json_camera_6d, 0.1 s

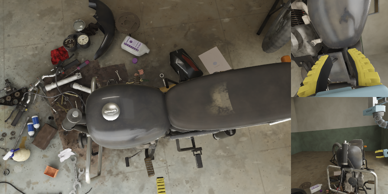R 63 360 1048, -9 -91 41, -1 -41 -91, 37. Base. Camera 1740, 0 -24 -97
{"arm": {"position": [0.063, 0.360, 1.048], "rotation": [-0.996, 0.090, -0.026, -0.013, -0.409, -0.912], "gripper": 0.037}, "base": [0.000, 0.000, 0.000]}

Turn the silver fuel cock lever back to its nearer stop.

{"arm": {"position": [0.063, 0.360, 1.056], "rotation": [-0.994, 0.106, -0.016, -0.029, -0.404, -0.914], "gripper": 0.036}, "base": [0.000, 0.000, 0.000]}
